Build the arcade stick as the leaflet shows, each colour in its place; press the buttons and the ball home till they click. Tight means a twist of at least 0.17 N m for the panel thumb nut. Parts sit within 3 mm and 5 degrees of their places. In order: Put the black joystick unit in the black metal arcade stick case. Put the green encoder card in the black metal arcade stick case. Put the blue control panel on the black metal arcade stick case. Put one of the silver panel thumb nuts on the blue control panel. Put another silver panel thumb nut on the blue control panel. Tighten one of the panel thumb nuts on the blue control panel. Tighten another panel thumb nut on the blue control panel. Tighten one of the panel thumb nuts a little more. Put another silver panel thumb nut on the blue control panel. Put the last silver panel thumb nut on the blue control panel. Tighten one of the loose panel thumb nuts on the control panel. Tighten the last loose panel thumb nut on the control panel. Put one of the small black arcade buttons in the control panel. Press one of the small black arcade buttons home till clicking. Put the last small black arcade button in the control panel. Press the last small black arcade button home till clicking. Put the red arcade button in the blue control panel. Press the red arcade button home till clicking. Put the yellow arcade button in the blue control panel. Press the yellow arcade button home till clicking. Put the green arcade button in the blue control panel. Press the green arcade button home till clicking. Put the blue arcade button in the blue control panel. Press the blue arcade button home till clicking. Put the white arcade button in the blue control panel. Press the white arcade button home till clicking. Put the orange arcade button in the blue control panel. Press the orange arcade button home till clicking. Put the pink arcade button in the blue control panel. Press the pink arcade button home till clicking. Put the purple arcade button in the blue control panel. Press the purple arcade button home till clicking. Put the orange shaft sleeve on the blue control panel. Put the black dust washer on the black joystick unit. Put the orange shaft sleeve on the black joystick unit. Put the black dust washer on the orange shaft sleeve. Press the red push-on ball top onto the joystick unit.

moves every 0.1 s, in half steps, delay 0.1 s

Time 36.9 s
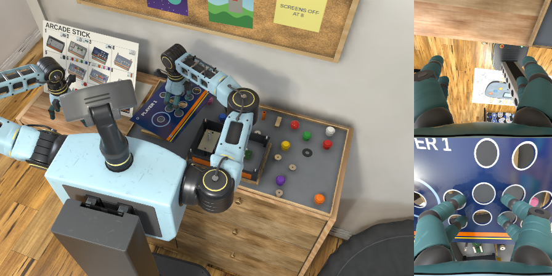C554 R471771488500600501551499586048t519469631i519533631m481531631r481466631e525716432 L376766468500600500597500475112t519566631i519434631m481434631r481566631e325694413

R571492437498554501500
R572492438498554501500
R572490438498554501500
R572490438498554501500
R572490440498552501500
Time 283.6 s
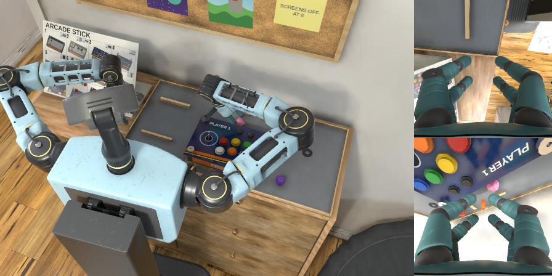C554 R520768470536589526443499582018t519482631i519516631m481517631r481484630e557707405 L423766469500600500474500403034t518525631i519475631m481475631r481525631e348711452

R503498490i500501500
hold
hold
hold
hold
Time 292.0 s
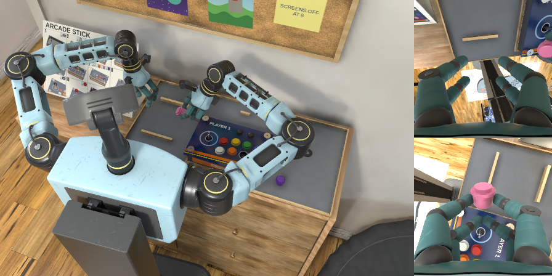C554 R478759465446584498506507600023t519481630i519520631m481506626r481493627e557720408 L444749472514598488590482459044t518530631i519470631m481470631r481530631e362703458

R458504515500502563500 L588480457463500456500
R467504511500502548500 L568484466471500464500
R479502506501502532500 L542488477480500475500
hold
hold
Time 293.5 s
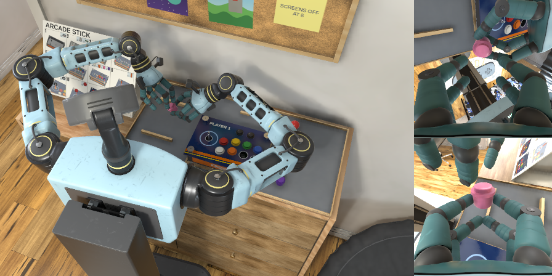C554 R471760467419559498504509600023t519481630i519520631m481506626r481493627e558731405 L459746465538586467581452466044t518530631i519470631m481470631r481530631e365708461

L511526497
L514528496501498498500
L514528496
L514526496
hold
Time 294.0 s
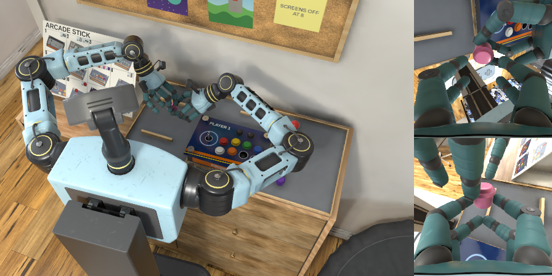C554 R471760467419559498504509600023t519481630i519520631m481506626r481493627e558731405 L461750465539586468581451466044t518530631i519470631m481470631r481530631e366710461

Rt500510497i500482493 L505510497
hold
Lt500494500i500506500m500506500r500494500
Lt500498500i500503500m500502500r500498500
Lt500495499i500508498m500508499r500493499
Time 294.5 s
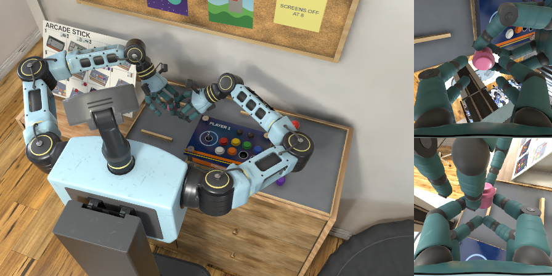C554 R471760467419559498504508600023t519480630i519520631m481506626r481493627e558731405 L463752465539586468581451467042t518529631i519471631m481471631r481529631e367711462

Lt500494500i500506500m500505500r500495500
Lt500495500
Lt501500500i500500501m500504500r500496500
Lt500501500i500499500m500504501r500496501
Lt500496499i500504499m500503500r500498500
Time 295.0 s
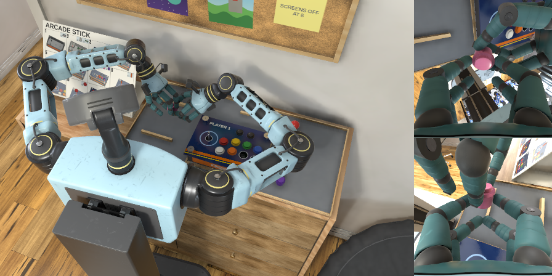C554 R471760467419559498504509600023t519480630i519520631m481506626r481493627e558731405 L463752465539586468581451467031t518524631i519477632m481478631r481522631e367711462

Lt500492498i500511497m500507498r500493498
Lt500489497i500516495m500512495r500489496
Lt500489497i500516495r500489496
Lt500488497i500517495m500508497r500491497
Lr500496499
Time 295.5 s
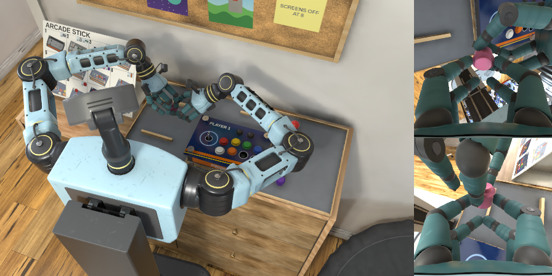C554 R471760467419559498504509600023t519480630i519520631m481506626r481493627e558731405 L463752465539586468581451467028t518523631i519478631m481489628r481512628e367711462

L499498498t500489497
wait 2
Rt500505499i500491497m500499500r500501500
Rt500501500i500501500m500499500r500499500
Rt500498500i500502500m500502500r500498500
Rt500496500i500504500m500504500r500496500
Rt500491500i500508500m500514502r500487502
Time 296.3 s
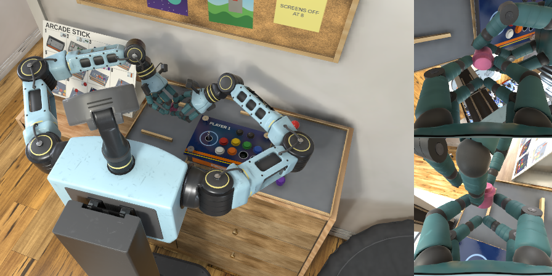C554 R471760467419559498504509600028t519479631i519523631m481507626r481491627e558731405 L463752465539586468581451467028t518522631i519478631m481493627r481508627e367711462

Rt500491500m500517503r500484503
Rt500496500i500504500m500515503r500486503
Rm500510503r500490502
Rm500506502
Rm500504501r500496501
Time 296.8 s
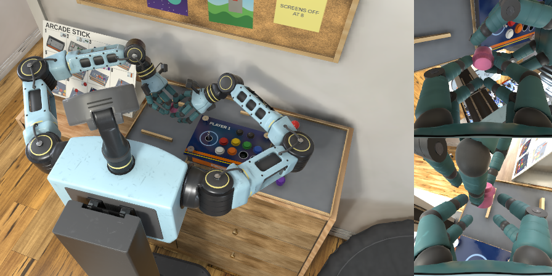C554 R471760467419559498504509600041t519471631i519529631m481525630r481474630e558731405 L463752465539586468581451467028t518522631i519478631m481493627r481508627e367711462

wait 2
R511492497
R523482499
R536472498
R542468498499500498500
R543472494500500485500
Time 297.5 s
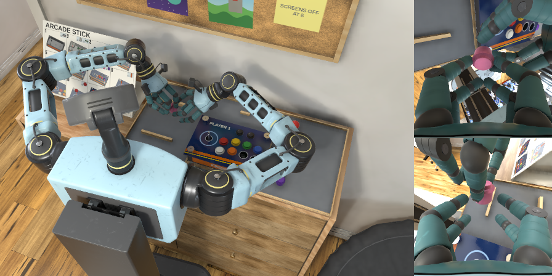C554 R473758467419559498504508600041t519471631i519529631m481528631r481472631e559731404 L463752465539586468581451467028t518522631i519478631m481493627r481508627e367711462

R542482492501500469500 L497500497
R536492485500500452500 L487498502502502507500
R532500484501500440500e492442519 L472498509502502513500
R530504482501500434500e487438523 L451496519505504524500e502490499
R528506481502500430500 L431494528508504536500e506468495
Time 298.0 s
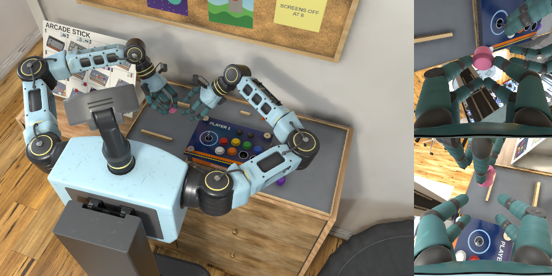C554 R482755466432574498505507600041t519471631i519529631m481528631r481472631e560724403 L461752465537587469582453466028t518522631i519478631m481493627r481508627e367710462

R530506482502500428500 L415494533512506545500e507466496
R528506481502500428500 L410492536513506550500e510460495
R528506481502500430500 L406492537512506551500
R526508483501500434500 L408492536512506551500
R521506485500500444500 L422494531510506545500
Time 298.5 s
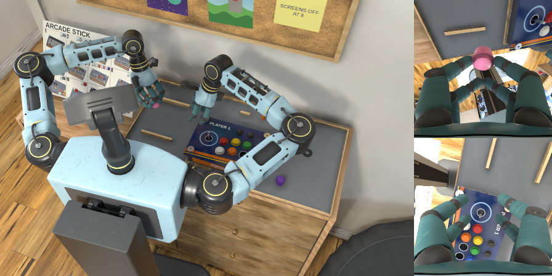C554 R488757463472596499508503600041t519471631i519529631m481528631r481472631e557713408 L446752472512596473589478461028t518522631i519478631m481493627r481508627e367705461

R516506488500500456500 L441496522508504536500
L463496512
R506502493500500485500 L482498505
hold
hold
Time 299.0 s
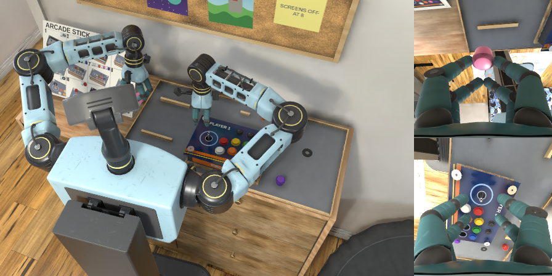C554 R492759461499600500508500600041t519471631i519529631m481528631r481472631e552708413 L434751476491597478591499459028t518522631i519478631m481493627r481508627e368702460

hold
hold
R501482496t500497500i500502500m500503500r500497500 L505488497
R509468490501504498500t500499500i500501500m500502500r500498500 L516484496
R537470473498516493500r500499500 L535514496
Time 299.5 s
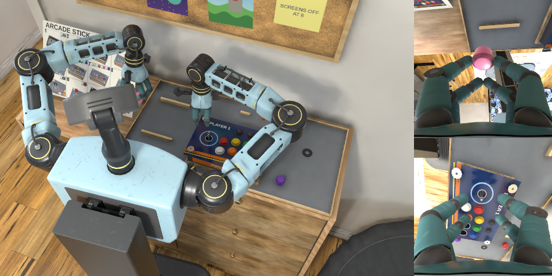C554 R492758461500600499508501600043t519470631i519530631m481529631r481471631e552708413 L435751477490597478591500458028t518522631i519478631m481493627r481508627e369702460

R570484454493528488500 L556558495
R595506438490540485500 L571600494
R612524431487546481500 L580620497
R618536426485548481500e551514425 L583628495e579550521
R618540424485550481500e548516420 L581630495
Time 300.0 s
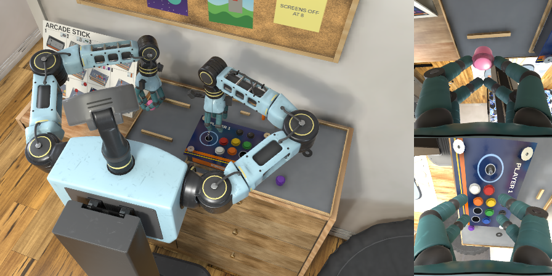C554 R507757452508600495529503596043t519470631i519530631m481530631r481470631e558707405 L446764477489597478591500458028t518522631i519478631m481493627r481508627e377706463

R617542422485550479500 L579630494
R617542422485550479500 L575628493
R617542422485550479500 L560614495
R619542422485550479500 L543598496
R617542422485550479500 L524574497
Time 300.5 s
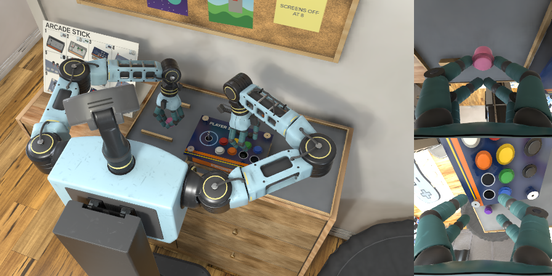C554 R530765438516597482558506581043t519470631i519530631m481530631r481470631e567712388 L460787476489597477591500458028t518522631i519478631m481493627r481508627e393717466

R617542422485550479500 L509552497
R616542424486550477500 L501530496
R614546425485548479500
R601564434487542480500 L498506499
R581580445490534485500
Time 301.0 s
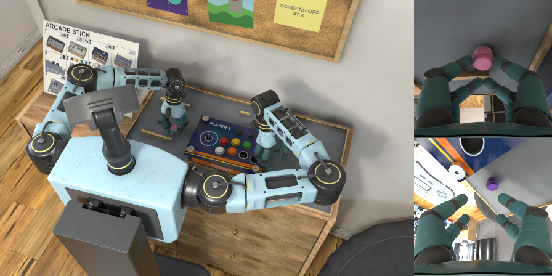C554 R553773424519593467582503557043t519470631i519530631m481530631r481470631e571717372 L462796476490597478591500458028t518522631i519478631m481493627r481508627e397722465

R552584463493522488500
R527574479
R509550490
hold
hold
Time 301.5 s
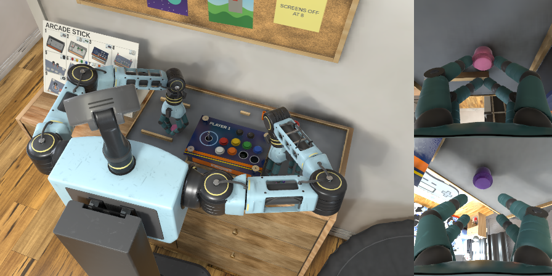C554 R562787418520590461589500546043t519470631i519530631m481530631r481470631e571721367 L463796476490597478591500458028t518522631i519478631m481493627r481508627e397722465

hold
hold
R499498498
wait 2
L496498499
R496498499 L494498498
hold
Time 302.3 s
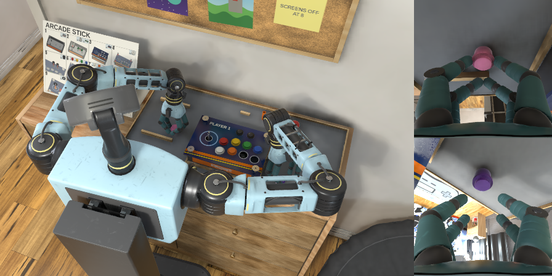C554 R562787418521590461588500547043t519470631i519530631m481530631r481470631e571721367 L463796476490597478591500458028t518522631i519478631m481493627r481508627e397722465

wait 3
Lt500495499i500509497
Lt500499500i500499500
Lt500502500i500498500m500498500r500502500
Lt500504500i500496500m500495501r500505501
Lt500508500i500494500m500486502r500513502
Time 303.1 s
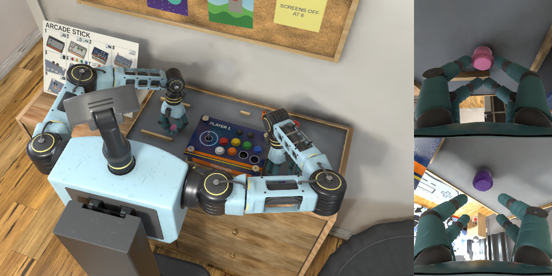C554 R562787418521590461588500547043t519470631i519530631m481530631r481470631e571721367 L462796476490597478591500458032t518524631i519476632m481492627r481509627e397722465

Lm500485503r500515503
Lt500502500i500498500m500486503r500513503
Lt500499500m500491503r500509502
Lm500494502
Lr500503501
